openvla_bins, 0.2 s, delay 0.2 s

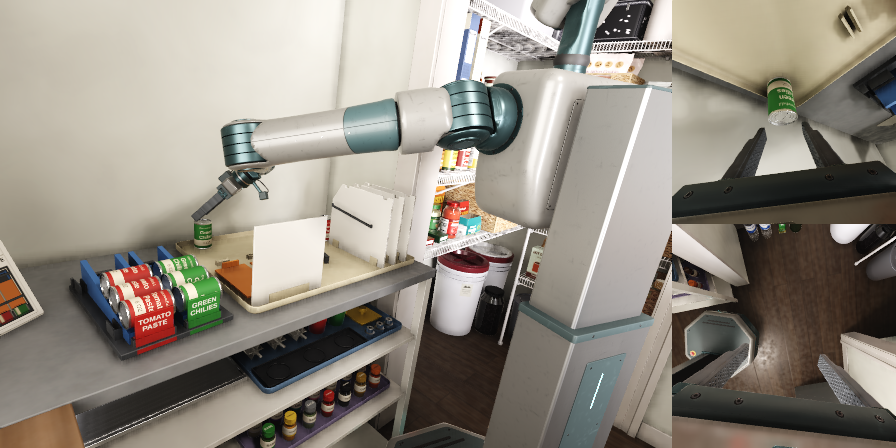R 800 29 1294, -10 95 29, 92 -3 40, 128. L -421 -34 1185, -77 60 22, -5 28 -96, 66. Base. Camera 467, 10 -95 -29

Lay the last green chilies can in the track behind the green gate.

128 128 128 128 128 128 255 127 143 132 128 128 128 131 128 128 128
